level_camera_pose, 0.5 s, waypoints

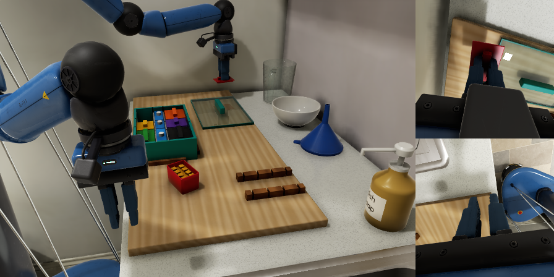R -135 333 401, 5 100 -3, -98 4 -18, 17. L 53 345 1190, 1 100 0, 29 0 -96, 10. Base. Camera 445, -1 45 89, 100 2 0
R466583350505600497402504482017 L513586548501600500529500404010 B500500500

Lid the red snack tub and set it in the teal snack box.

L504581503501600500490500401000
